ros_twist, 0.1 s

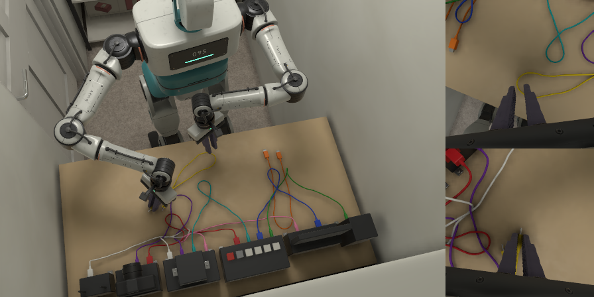R 488 -303 836, 13 -28 -95, -91 -41 0, 11. L 369 -34 895, 22 7 -97, 36 -93 1, 18. Base. Camera 867 -264 2255, -33 18 -93, 37 93 5

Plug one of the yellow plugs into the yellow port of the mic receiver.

right_twist: {linear: {x: -0.006, y: 0.009, z: 0.055}, angular: {x: 0.00, y: 0.00, z: 0.00}}
right_gripper: {position: 0.000}
left_twist: {linear: {x: 0.000, y: 0.000, z: 0.000}, angular: {x: 0.00, y: 0.00, z: 0.00}}
left_gripper: {position: 0.018}
cmd_vel: {linear: {x: 0.000, y: 0.000}, angular: {z: 0.00}}
